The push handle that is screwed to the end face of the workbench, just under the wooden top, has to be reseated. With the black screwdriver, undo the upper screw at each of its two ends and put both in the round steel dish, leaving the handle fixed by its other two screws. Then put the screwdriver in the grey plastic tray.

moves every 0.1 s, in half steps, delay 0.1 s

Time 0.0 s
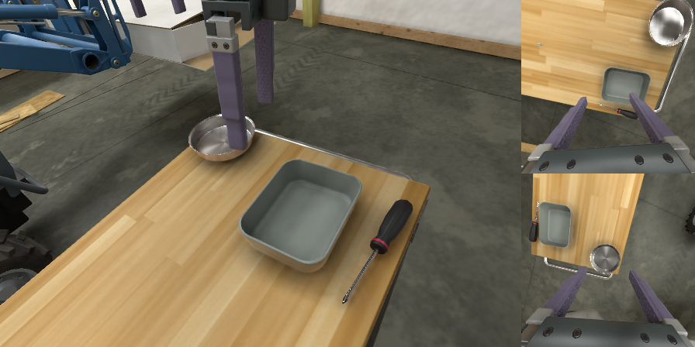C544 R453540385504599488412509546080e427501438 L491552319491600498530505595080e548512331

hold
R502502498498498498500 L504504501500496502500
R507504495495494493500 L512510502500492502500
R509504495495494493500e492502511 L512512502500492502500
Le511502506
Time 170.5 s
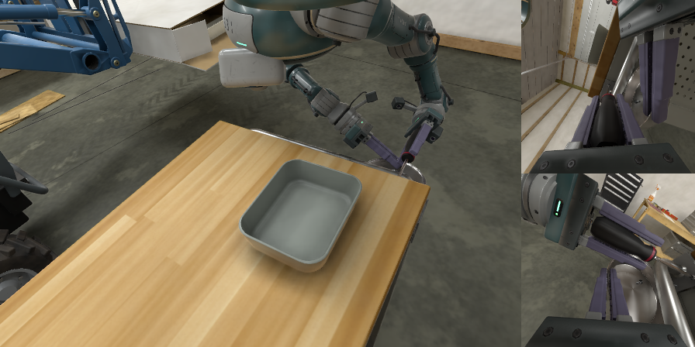C544 R567643388568550446459465416005e502604469 L564627376444500417456585530032e571579420

L497502494520500531500
hold
hold
hold
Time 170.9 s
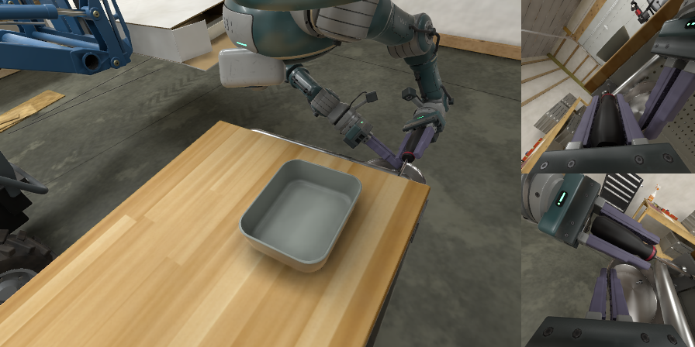C544 R567643387568550446459465416005e502604469 L564627376444500417435562544032e571579421

L500500500
L503500506497500496500
L505502509477500463500
L503502506451500425500
L498502502436500403500
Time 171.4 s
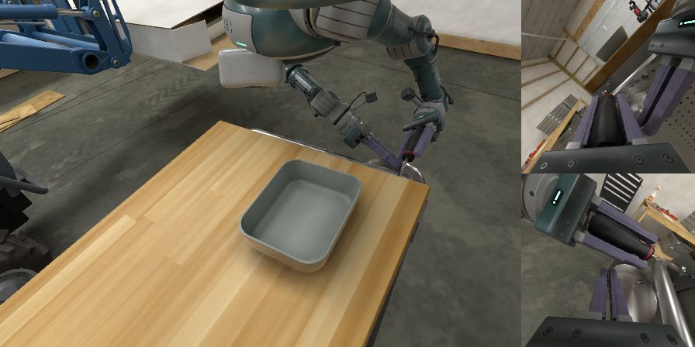C544 R567643387568550446459465416005e502604469 L565627377444500417440569540032e571579420

L496502499433500398500
L498502500433500398500
L500504500433500396500
L500504500433498398500
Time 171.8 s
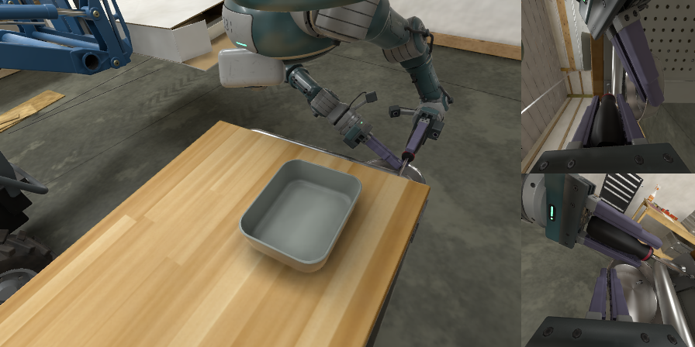C544 R567643387568550446459465416005e502604469 L564627377443500417500600500032e568581422

L502504500431498396500e496506497
L502502500431500396500
L502502498433500396500
L502502498433500396500e500506498
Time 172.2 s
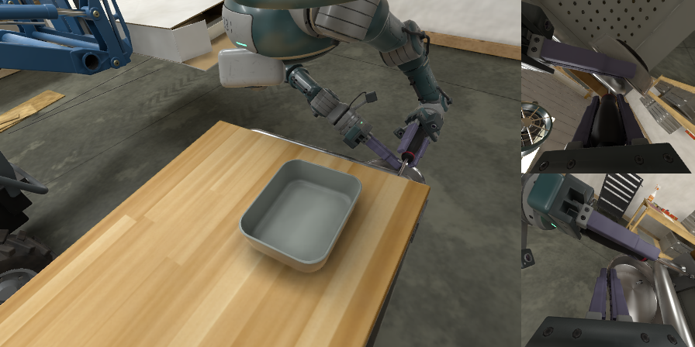C544 R567643387568550446459465416005e502604469 L565628377444500417561568458032e567582421

L502504498433498396500
L502502498431498396500
L502502498431498396500e501506496
L502500498433500398500
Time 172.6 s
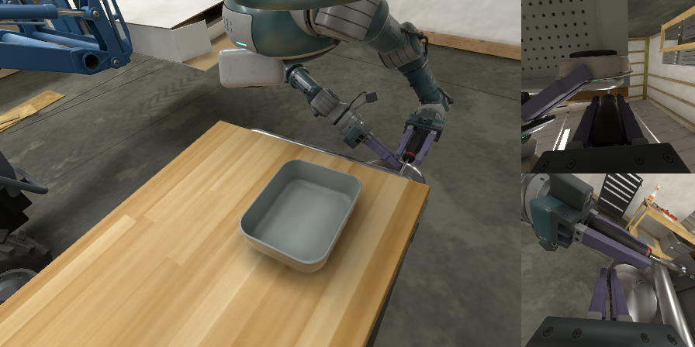C544 R567643387568550446459465416005e502604469 L565628377444500417582491444032e566583421

L504498499433500396500
L504498499433500396500e504500501
L502498498431500396500
L504498499431500398500e503498494
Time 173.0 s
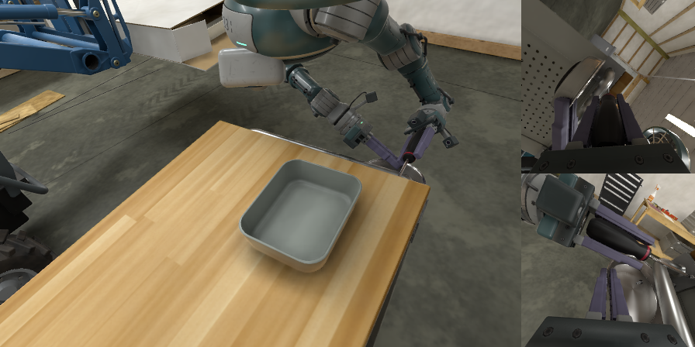C544 R567643387568550446459465416005e502604469 L565628377444500417550420466032e566584421

L502496498431500398500
L502496498431498396500e502494502
L500496498431498396500
L500496500433500396500e505492505
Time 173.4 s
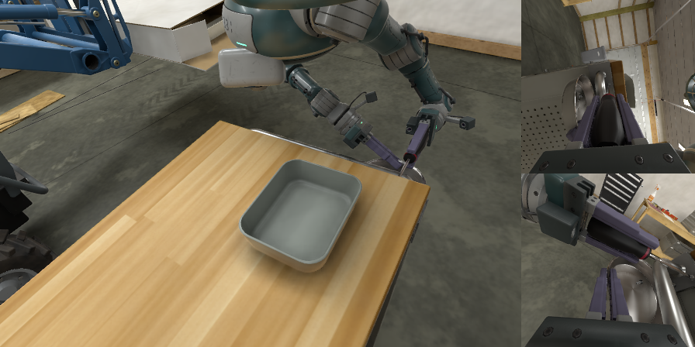C544 R567643387568550446459465416005e502604469 L566628376444500417485402511032e567584421

L498496502433500398500
L500496502431500396500e504492503
L498498502431498396500e504494503
L498498500431500396500
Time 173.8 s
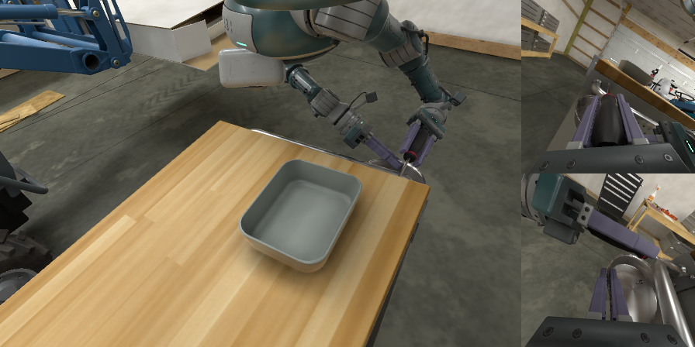C544 R567643387568550446459465416005e502604469 L566627377444500417430447548032e567582422

L498498500436500403500e502494502
L495498495456500436500
L491498489485500478500
L493500489522500533500
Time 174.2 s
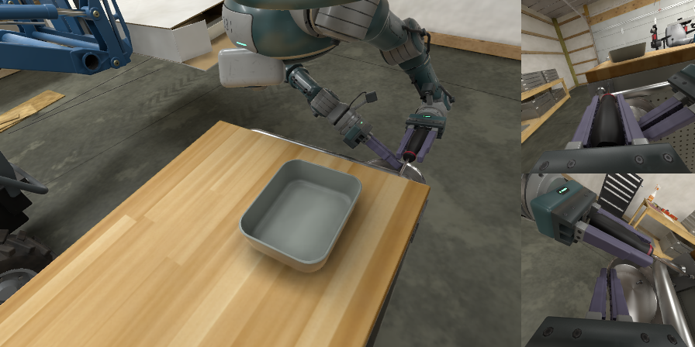C544 R567643387568550446459465416005e502604469 L565627376444500417419518555032e568581422

L497502492551500573500
L499502492566502598500
L499504492569502604500
L497504492569502606500
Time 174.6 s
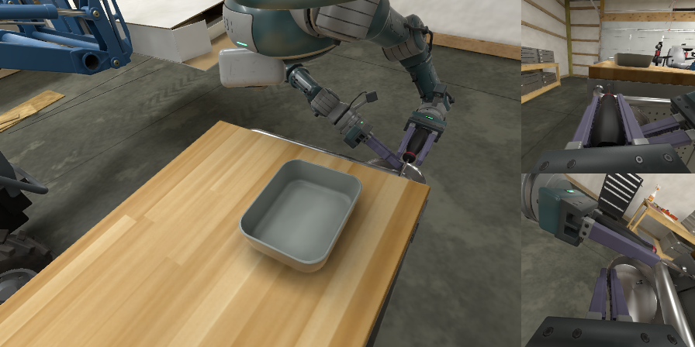C544 R567643388568550446459465416005e502604469 L565627376444500417420473554032e569580422

L497504494569502606500
L497504494569502604500
L497504494569502604500
L495504493571502606500
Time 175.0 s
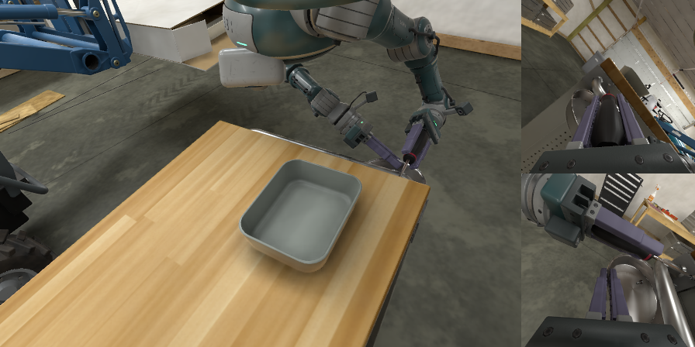C544 R567643387568550446459465416005e502604469 L565627375444500417463411526032e571580419

L495504495569502606500
L495504495569502604500
L495504495569502604500
L493502495569502604500
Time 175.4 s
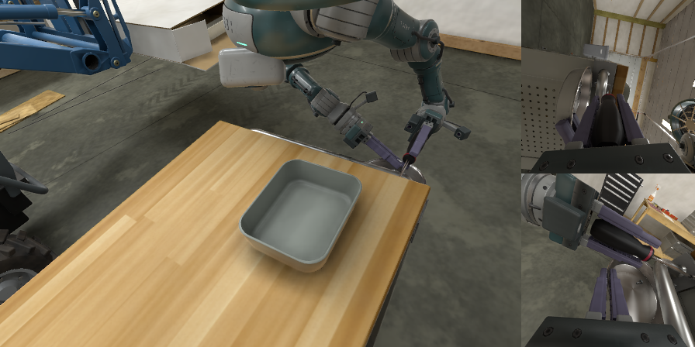C544 R567643387568550446459465416005e502604469 L565628376444500417530407480032e573580417

L493502495571502606500
L493502495569502606500
L493500495569502606500
L493500495569502606500e499498506
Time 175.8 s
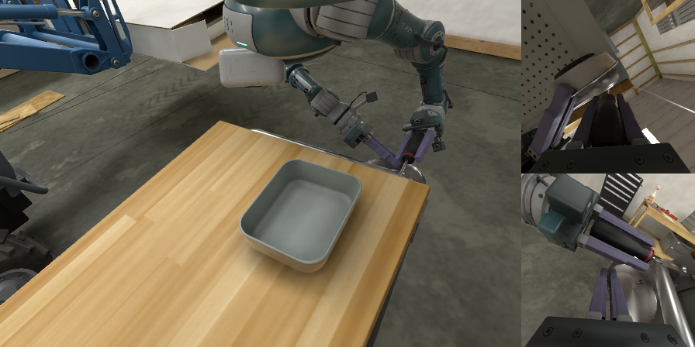C544 R567643388568550446459465416005e502604469 L565628376444500417577463448032e574579415

L495498495569502604500e492496517
L495498495569502606500e487498520
L495498495569502606500e488498515
L495498495569502604500e492498515
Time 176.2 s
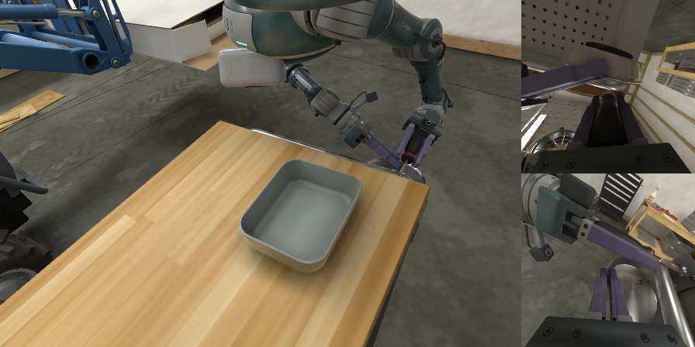C544 R567643387568550446458465416005e502603469 L564628376444500417574545450032e573579417

L495496493569502606500e490496513
L495496493569500604500e496498512
L497496494569500606500e495498507
L497498494569502606500e495498505
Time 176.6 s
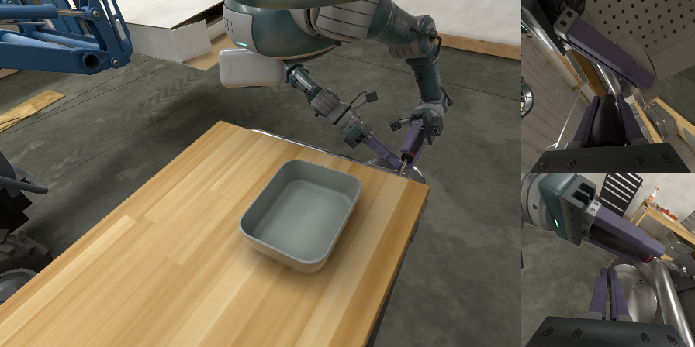C544 R567643388568550446459465416005e502604469 L564627376444500417523596485032e572579420

L499498492569502606500e497500504
L499498492569500606500e497498504
L499498492566500598500e499498504
L497500492545500569500
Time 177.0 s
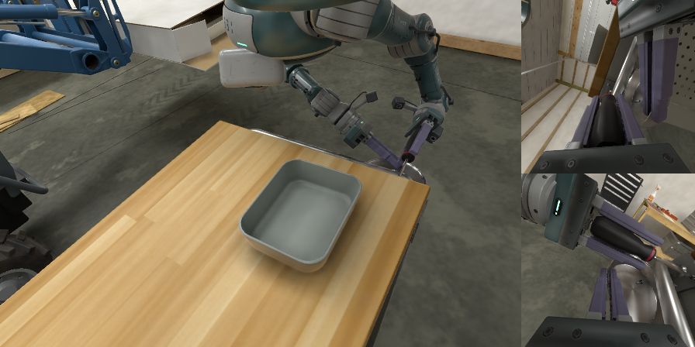C544 R567643388568550446459465416005e502604469 L564627376444500417457585529032e571579420

hold
hold
hold
hold
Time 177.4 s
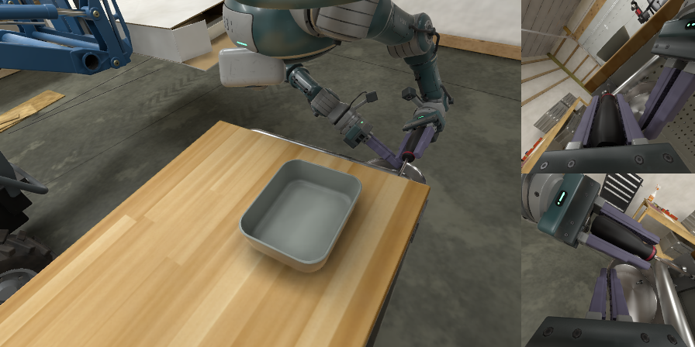C544 R567643388568550446459465416005e502603469 L564627376444500417435562544032e571578421

Le495502505
hold
L497500496e491506509
L502500502
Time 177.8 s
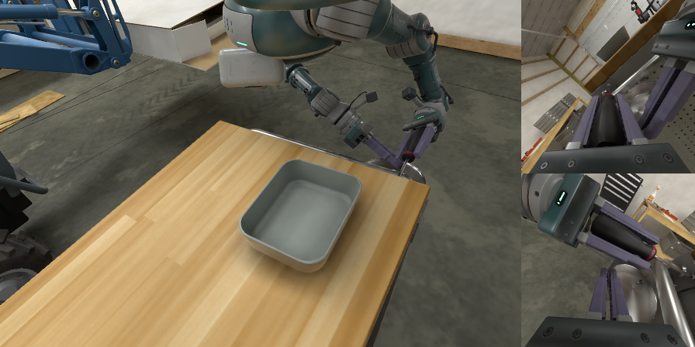C544 R567643388568550446459465416005e502604469 L564627376444500417435562544032e570579421

L505500507493500489500
L503502506470500456500
L501502504448500420500
L498502502435500400500
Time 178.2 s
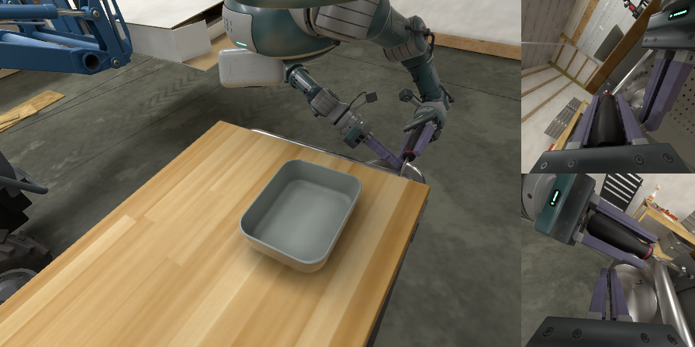C544 R567643387568550446459465416005e502604469 L565627377444500417448577535032e569580421

L498502502433500396500
L500504502433500396500e498504498
L500504502433500396500
L500504500431500398500e501504494
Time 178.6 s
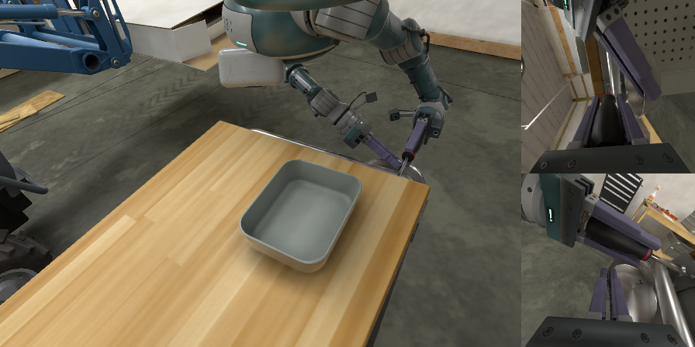C544 R567643387568550446459465416005e502604469 L565627378444500417512599492032e567582422

L500504500431500398500
L502504498433498398500e501504496
L502502498433498396500
L502502498431498396500
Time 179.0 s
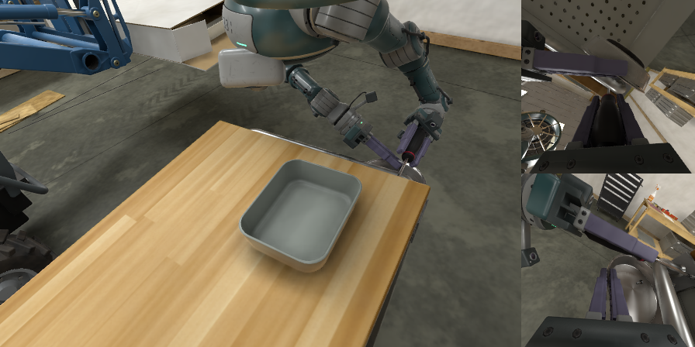C544 R567643387568550446459465416005e502604469 L565628377444500417568557453032e567583421

L502502498433500396500e500504498
L502502498433500396500
L504500499433500396500
L504500497431500396500e501504496
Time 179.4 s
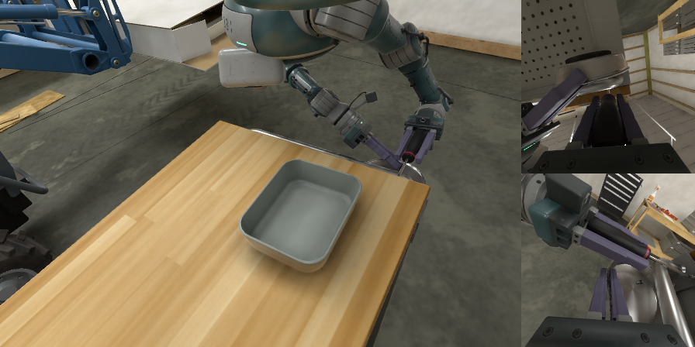C544 R567643387568550446459465416005e502604469 L565628377443500417580477445032e567583421

L502498498431498398500
L504498499433498398500
L502498498433498398500e504498501
L502498498433500396500
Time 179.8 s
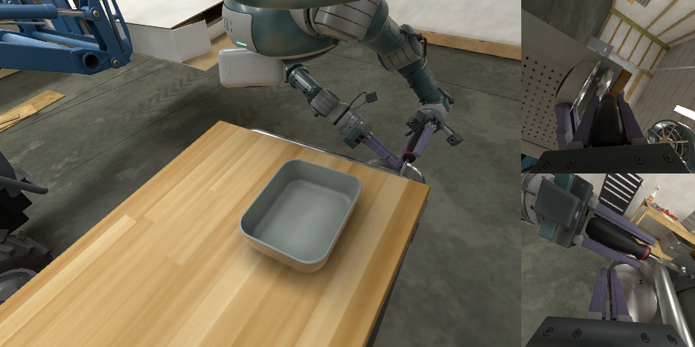C544 R567643387568550446459465416005e502603469 L566628377444500417540412473032e566584420

L502496498433500396500
L502496500431500396500e502496502
L500496500431500398500
L502496500431500396500e506494501
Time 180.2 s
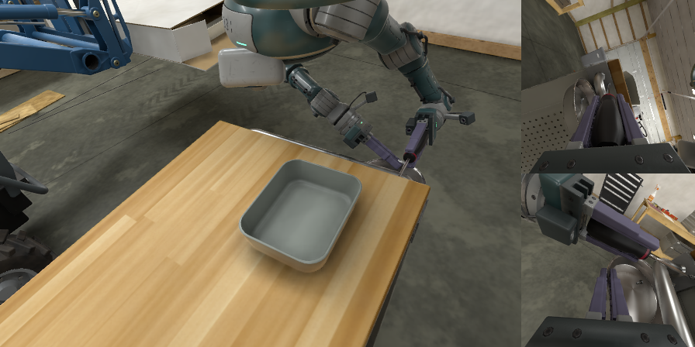C544 R567643387568550446459465416005e502604469 L566628377444500417473405518032e567583421

L500496500431500396500
L498496500431500396500e504492503
L498496500433500398500
L498498502431498396500e504492503
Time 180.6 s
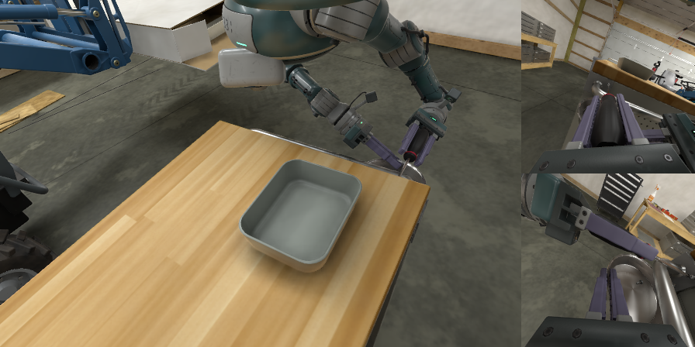C544 R567643387568550446459465416005e502604469 L566627377443500418424460552032e567583421

L498500500440498407500
L493500493463500443500e506490503
L492498487493502489500e505488505
L495500489529502542500
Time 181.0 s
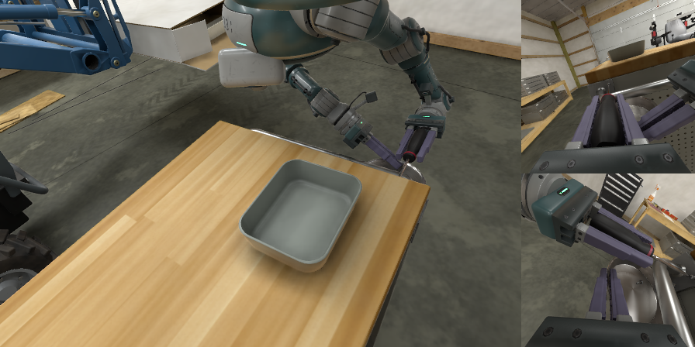C544 R567643387568550446459465416005e502604469 L565627376444500417419520555032e567581422

L499502492552500580500
L497502492565500600500
L499504492569500604500
L497504492569502606500
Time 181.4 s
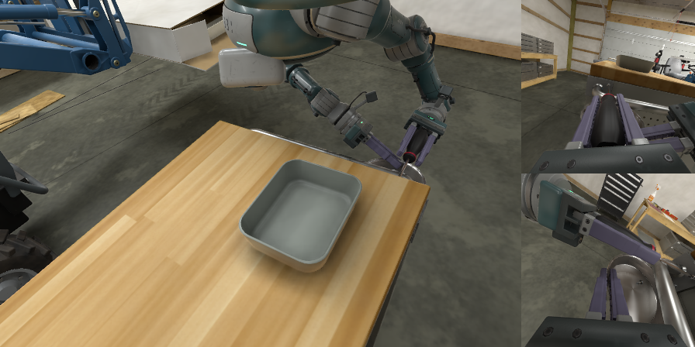C544 R567643388568550446459465416005e502604469 L565627376444500417424460551032e569580421

L497504494569502606500
L497504494569502604500
L497504494571502604500
L495504493571502606500
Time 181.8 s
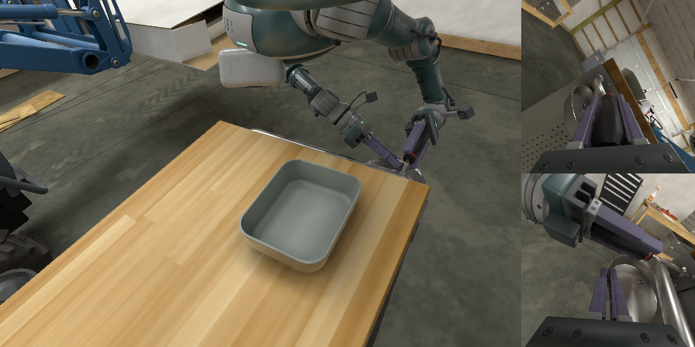C544 R567643387568550446459465416005e502604469 L565627376444500417474405518032e571580419

L495504495571502606500
L495504495569502604500
L493504495569502604500
L493504495569502606500
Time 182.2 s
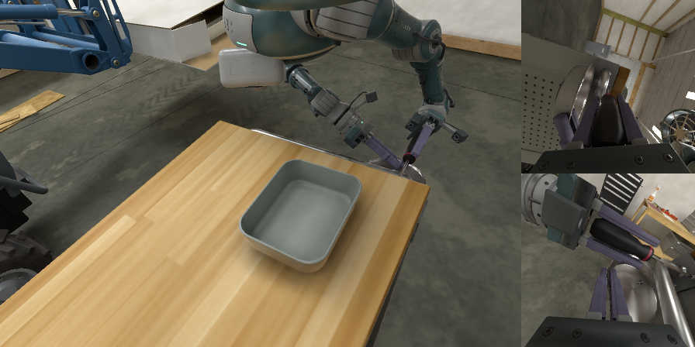C544 R567643387568550446459465416005e502604469 L565628376444500417540413473032e573580416

L492502497571502606500
L493500495571502606500
L493500495567502600500
L495500495555502586500e503500496
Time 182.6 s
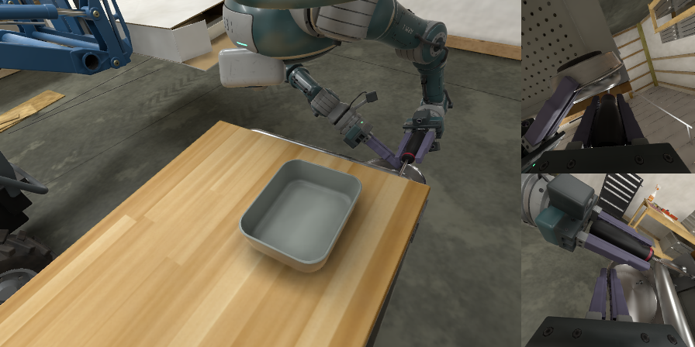C544 R567643388568550446459465416005e502604469 L565628376444500417581478446032e575579415

L495500495547502573500e493502509
L495500495542502566500e488500517
L495498495550502575500e489498519
L495498495559502591500e490498517
